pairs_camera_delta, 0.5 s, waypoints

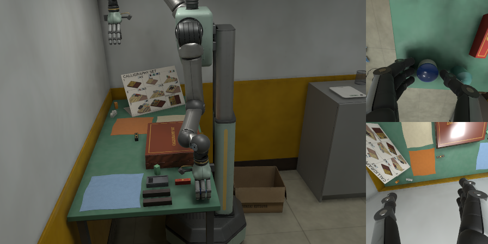R -368 -465 1725, 4 90 42, -1 43 -91, 126, tips 0 -75 145, 23 74 147, 0 74 147, -23 74 147. L 82 297 1320, 5 90 43, -6 -43 90, 53, tips 0 36 145, 23 -34 147, 0 -34 147, -23 -34 146. Base. Camera 858, -4 -90 -42

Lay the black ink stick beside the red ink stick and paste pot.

R: position x=+0 y=+0 z=+0 | L: position x=-10 y=-42 z=-17 rotation rx=-0.1 ry=+0.2 rz=+0.3 grip=-1 thumb thumb_x=+0 thumb_y=-1 thumb_z=+0 index index_x=+0 index_y=+0 index_z=+0 middle middle_x=+0 middle_y=+0 middle_z=+0 ring ring_x=+0 ring_y=-1 ring_z=+0 | base forward=+0 left=+0 turn_left=+0.0
